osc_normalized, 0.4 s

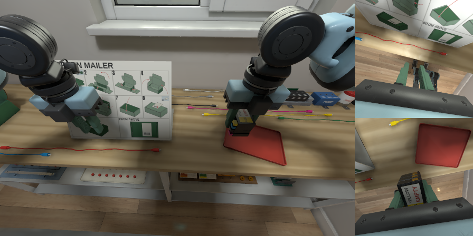R 454 -156 185, 0 0 -100, 0 -100 0, 42. L 426 246 176, 1 -1 -100, 3 -100 1, 26. Base. Camera 222 3 454, 67 3 -74, 4 -100 0

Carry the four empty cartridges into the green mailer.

[0.000, 0.000, 0.000, 0.000, 0.000, 0.000, 0.45, 0.000, 0.000, 0.000, 0.000, 0.000, 0.000, 0.53, 0.007, 0.056, 0.000]
